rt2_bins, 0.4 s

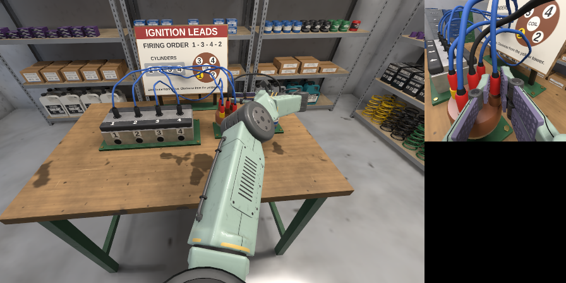R 933 -186 156, 56 80 -21, 82 -57 1, 15. Base. Head -6 42. Camera 238 -9 538, 74 -8 -66, -11 -99 0

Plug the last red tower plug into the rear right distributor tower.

0 128 129 120 126 130 128 254 128 128 128 128 128
